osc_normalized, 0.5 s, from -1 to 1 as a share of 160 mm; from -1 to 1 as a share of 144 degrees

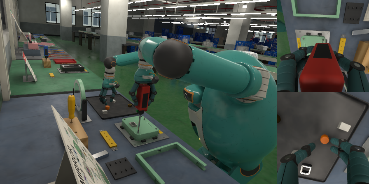R 572 -257 54, 1 -1 -100, 63 78 0, 36, tips 0 -27 146, 12 27 147, -12 26 147. L 391 70 193, 1 0 -100, 87 48 1, 36, tips 0 26 146, 12 -27 146, -12 -27 146. Base. Camera 447 816 483, -5 -95 -31, -100 2 9

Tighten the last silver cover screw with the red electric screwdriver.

[0.000, 0.000, 0.000, 0.000, 0.000, 0.000, 0.43, 0.000, 0.000, 0.000, 0.000, 0.000, 0.000, 0.000, 0.000, 0.000, -0.002, -0.001, -0.065, 0.000, 0.000, 0.000, 0.67, 0.000, 0.000, 0.000, 0.000, 0.000, 0.000, 0.000, 0.000, 0.000, 0.000, 0.000, 0.000]
